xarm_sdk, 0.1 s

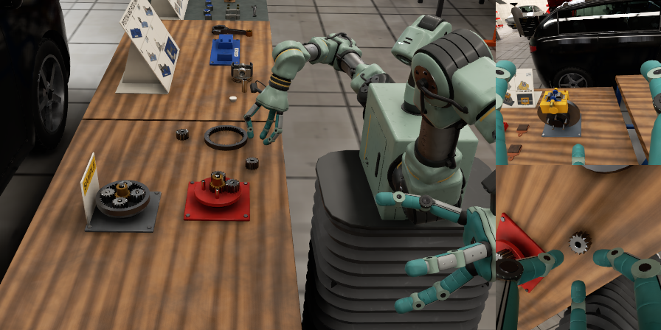R 345 -319 953, 31 22 -93, -94 -10 -34, 39, tips 0 -28 147, 24 14 146, -24 14 146. L 217 589 1302, 98 3 -19, 11 -89 44, 142, tips 0 82 147, 71 -41 147, -71 -41 147. Base. Camera 432 1140 1793, -3 -84 -54, -100 2 2
right.set_servo_cartesian([344.8, -318.9, 953.5, -160.1, 10.1, -80.4])
right.set_gripper_position(233)
right.move_thumb(0.0, -27.5, 146.6)
right.move_index(24.0, 13.7, 146.5)
right.move_middle(-23.6, 13.6, 146.2)
left.set_servo_cartesian([216.9, 588.8, 1301.8, 113.6, -61.6, 70.5])
left.set_gripper_position(850)
left.move_thumb(0.0, 82.0, 146.6)
left.move_index(71.1, -41.0, 146.5)
left.move_middle(-71.1, -41.1, 146.5)
base.move(0.0, 0.0, 0.0)

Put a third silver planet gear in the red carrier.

right.set_servo_cartesian([347.5, -316.8, 949.5, -161.5, 9.3, -80.1])
right.set_gripper_position(246)
right.move_thumb(0.0, -30.2, 146.6)
right.move_index(26.0, 15.3, 146.5)
right.move_middle(-26.2, 15.2, 146.3)
left.set_servo_cartesian([217.2, 588.7, 1301.7, 113.6, -61.6, 70.4])
base.move(-0.1, -0.1, 0.0)
